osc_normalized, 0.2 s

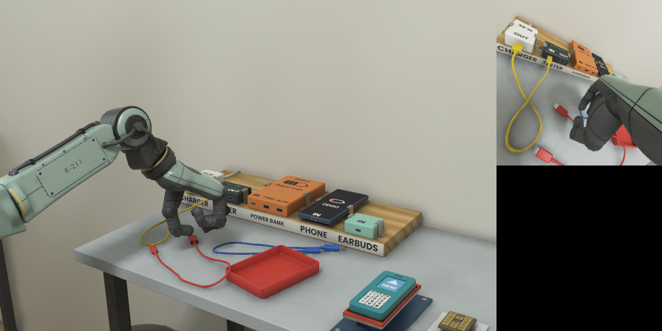R 571 101 26, 0 0 -100, 99 -15 0, 6, tips 22 38 128, 24 75 130, 8 52 90, -13 48 80. Base. Camera 80 -916 543, 48 81 -32, 85 -52 -3

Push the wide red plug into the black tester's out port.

[0.000, 0.017, -0.014, -0.001, 0.001, -0.043, 0.89, 0.000, 0.000, 0.000, 0.000, 0.000, 0.000, 0.000, 0.000, 0.000, 0.000, 0.000, 0.000, 0.000, 0.000, 0.000]
